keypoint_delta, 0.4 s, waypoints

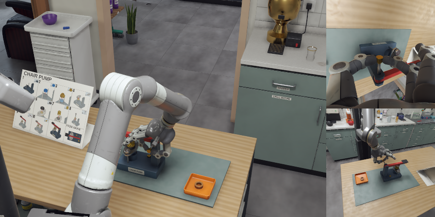R -68 1113 1366, -42 89 16, -83 -45 32, 11, tips 0 -21 158, 30 95 176, 0 14 160, -30 95 177. Camera 1285, 0 55 83, 100 1 0

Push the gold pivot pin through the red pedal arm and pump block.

R501500504491495503509505495t500508496i500500500m500487493r500500500
